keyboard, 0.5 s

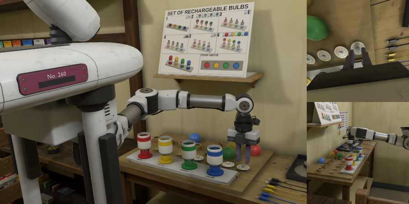R 315 518 1116, -1 100 0, 81 0 -59, 22. Base. Camera 1378, -2 23 97, 100 6 0

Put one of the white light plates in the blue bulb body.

> f12 w1
